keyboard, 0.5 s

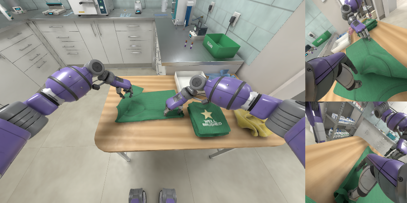R 110 502 309, -2 100 0, -97 -2 -25, 44, tips 15 5 124, 15 84 125, 7 43 75, -10 40 66. L -153 457 400, 0 100 0, -98 0 -21, 12, tips 15 -27 124, 15 -66 126, 6 -43 74, -10 -40 66. Base. Head 0 52. Camera 1319, 0 78 62, 100 0 0

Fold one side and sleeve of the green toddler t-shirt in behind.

R> x25 thumb 0 13 -1 index 1 -10 -1 middle 0 0 -5 ring 0 -1 -6
